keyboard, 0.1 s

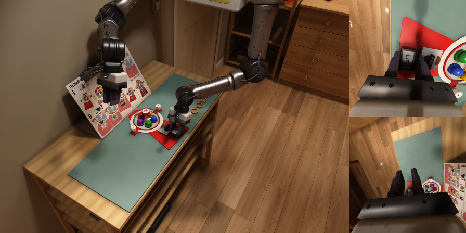R -220 623 734, -10 92 -38, -82 14 56, 20. L 11 941 896, -20 94 -28, -81 0 58, 35. Base. Camera 999, 0 69 72, 100 0 0

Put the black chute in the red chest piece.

L> f1 x5
